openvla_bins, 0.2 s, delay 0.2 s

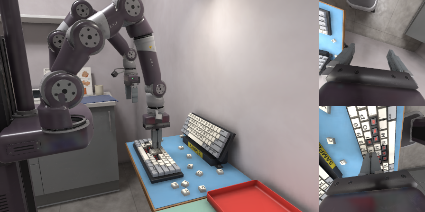R -11 151 785, 2 97 22, -95 8 -30, 6. L -146 -40 1050, 2 97 22, -44 -19 88, 94. Base. Camera 369, -2 -97 -22

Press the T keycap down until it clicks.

128 131 129 128 128 128 22 128 128 128 128 128 128 255 128 128 128
